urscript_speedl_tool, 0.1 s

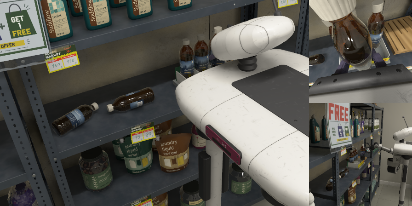R 217 704 1444, -35 58 74, 90 0 43, 60. Base. Camera 1881, -5 54 84, 100 10 0

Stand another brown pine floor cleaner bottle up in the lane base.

speedl(in_tool([0.085, 0.163, 0.070, 0.00, 0.00, 0.00]), a=5)
rq_move(138)
set_base([0.000, 0.000, 0.00])
